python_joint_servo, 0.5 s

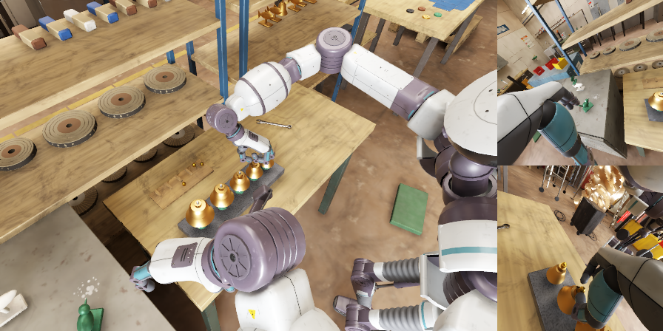R joints 124 34 -109 92 -59 103 41, 647 -159 126, -1 2 -100, -97 -25 0, 10, tips 24 36 134, 26 80 135, 8 54 92. L joints 107 75 -44 123 75 -102 54, 594 399 437, 0 -1 -100, -97 -24 0, 119, tips 21 14 152, 30 -130 154, 6 -130 154. Torso joints 439. Base. Camera 445 544 992, 20 -61 -77, -94 -34 3
right.servo_j([2.163, 0.589, -1.894, 1.598, -1.038, 1.794, 0.711])
right.gripper.move(0.010)
right.move_thumb(0.024, 0.036, 0.134)
right.move_index(0.026, 0.080, 0.135)
right.move_middle(0.008, 0.054, 0.092)
left.servo_j([1.869, 1.306, -0.769, 2.148, 1.310, -1.780, 0.937])
left.gripper.move(0.119)
left.move_thumb(0.021, 0.014, 0.152)
left.move_index(0.030, -0.130, 0.154)
left.move_middle(0.006, -0.130, 0.154)
torso.move(0.439)
base.move(0.000, 0.000, 0.000)

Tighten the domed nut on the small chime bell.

right.servo_j([2.307, 0.517, -2.062, 1.862, -1.496, 1.815, -0.079])
right.gripper.move(0.011)
right.move_index(0.025, 0.081, 0.135)
left.servo_j([1.866, 1.308, -0.769, 2.150, 1.311, -1.776, 0.939])
torso.move(0.440)
